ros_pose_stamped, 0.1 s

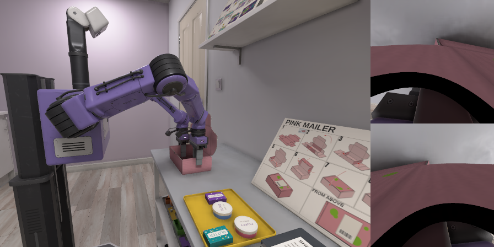R 517 -94 56, 0 0 -100, 0 -100 0, 22. L 514 130 19, 0 0 -100, 1 -100 0, 25. Base. Camera 212 -817 362, 32 93 -16, 95 -32 0
right_pose: {position: {x: 0.5168, y: -0.0937, z: 0.0562}, orientation: {x: -1.000, y: -0.002, z: -0.001, w: 0.002}}
right_gripper: {position: 0.0220}
left_pose: {position: {x: 0.5135, y: 0.1299, z: 0.0187}, orientation: {x: -1.000, y: -0.004, z: -0.002, w: 0.000}}
left_gripper: {position: 0.0254}
base: {forward: 0.0000, left: 0.0000, turn_left: 0.000}

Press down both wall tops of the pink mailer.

right_pose: {position: {x: 0.5159, y: -0.0936, z: 0.0574}, orientation: {x: -1.000, y: -0.003, z: -0.001, w: 0.002}}
left_pose: {position: {x: 0.5127, y: 0.1303, z: 0.0209}, orientation: {x: -1.000, y: -0.004, z: -0.003, w: -0.001}}
base: {forward: -0.0001, left: 0.0000, turn_left: 0.000}
